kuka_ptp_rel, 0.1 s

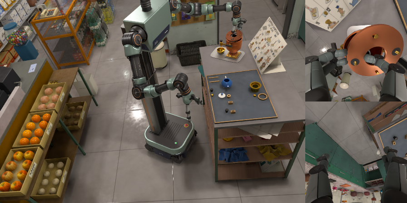R joints 14 28 110 29 -104 -81, 521 -348 1143, 29 0 -96, 0 100 0, 126, tips 0 -75 146, 12 74 147, -12 74 147. L joints 14 55 74 50 -92 66, 458 613 1097, 4 7 -100, -19 -98 -8, 34, tips 0 25 130, 12 -26 130, -12 -25 130. Torso joints 945. Base. Camera 1000 -1210 2268, -48 52 -70, 84 51 -19

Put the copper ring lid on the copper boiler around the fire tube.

L: PTP_REL {A1 0.12, A2 -0.04, A3 -0.80, A4 0.02, A5 0.51, A6 -2.31}
L: GRIP(18.7)
